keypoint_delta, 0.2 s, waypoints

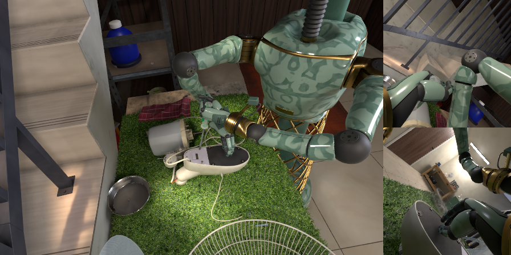R 64 639 508, 6 86 -50, 41 -48 -78, 6, tips 13 31 103, 18 50 105, 4 50 105. L -5 448 576, -26 -3 96, 96 10 26, 0, tips 30 -57 88, 15 -31 53, 4 -31 51. Camera 740, -7 71 71, 100 10 0

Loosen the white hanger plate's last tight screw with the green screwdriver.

R499505500490511517508490483t500477503i500499500m500499500 L489500498539508505537508511t498496497i501496497m500497496
